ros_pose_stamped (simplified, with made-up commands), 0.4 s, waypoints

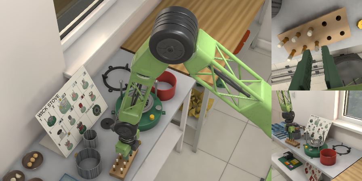R 703 210 61, 1 0 -100, 1 -100 0, 20. Base. Camera 246 925 1445, 33 -57 -75, -86 -51 0
pose: {position: {x: 0.7035, y: 0.2101, z: 0.0612}, orientation: {x: 1.000, y: 0.005, z: 0.003, w: 0.001}}
gripper: {position: 0.0203}
base: {forward: 0.0000, left: 0.0000, turn_left: 0.000}

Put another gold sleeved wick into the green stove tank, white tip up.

pose: {position: {x: 0.7043, y: 0.2094, z: 0.0444}, orientation: {x: 1.000, y: 0.005, z: 0.000, w: -0.002}}
base: {forward: 0.0000, left: 0.0002, turn_left: 0.000}
